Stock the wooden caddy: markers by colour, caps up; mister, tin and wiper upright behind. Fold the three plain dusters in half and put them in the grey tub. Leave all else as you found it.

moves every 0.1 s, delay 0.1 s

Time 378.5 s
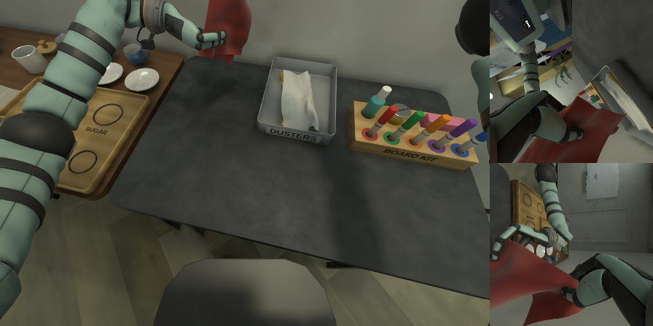C562 R488524373482576562402489485000t514537603i518547604m503549604e561521300 L483564362578535552444501583000t512470606i519459605m501459607e412567295 E500549

R502502502500502500500i500490496m501495498 L502500496497496504500
R503503503499503499500t501513494m500494498 L503500496497495505500
R504505504499504499500i500490496 L503500496495494506500
R504506505500505500500 L504500495494493507500
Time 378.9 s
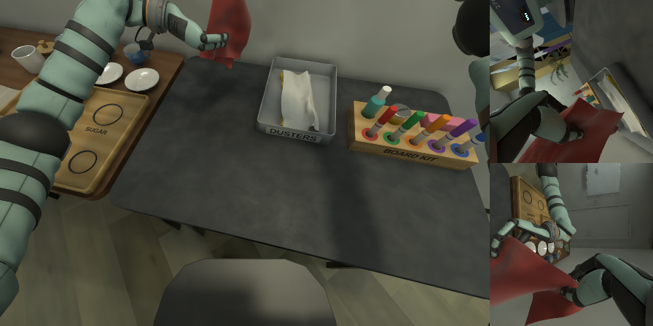C562 R489525374485577562401490488000t515537603i518546604m504549605e561521300 L484565361572543555439501579000t512470606i519459605m501459607e410567295 E500549

R505506506500505500500 L505501494494492508500
R506507507500505499500 L505502494493491508500
R505510507500506499500 L504502495492491508500
R505512508499506499500e495502501 L504502495492491508500
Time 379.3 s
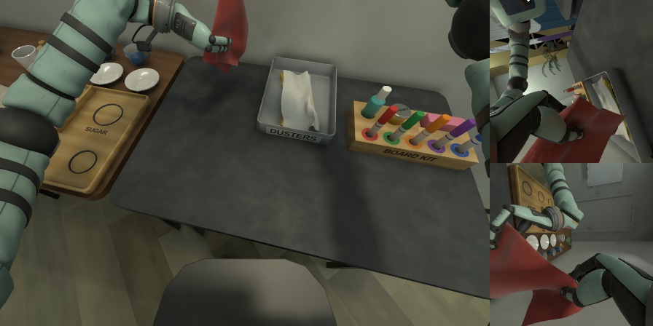C562 R491529378491577563400491496000t514536603i518546605m503548605e561522301 L486566360558556559429501570000t512470606i519459605m501459607e408564294 E500549

R506514509499505499500e495502501 L504503495492491507500
R506516509499505499500e495507502 L504504496492491506500
R506517509499506500500i499489496 L505504497492491506500
R507517509499506500500 L504505497491491507500
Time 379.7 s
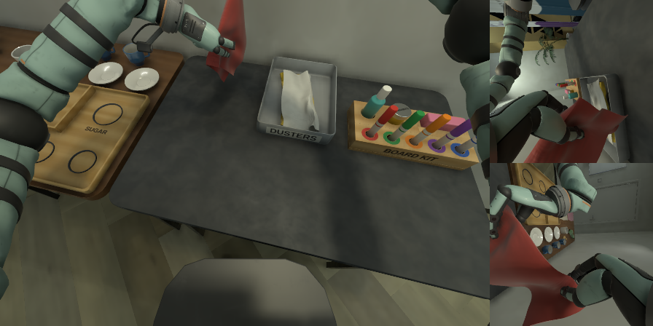C562 R493537383497579562400492505000t515536603i518547605m503548605e560523301 L487569358543569558419501559000t512470606i519459605m501459607e407559295 E500549

R507517509499505499500 L504504496491491507500
R506518508499505499500t500514494 L505505496491491506500
R505520507498504499500 L505506497490492505500
R505522506497504499500 L504506498489493505500
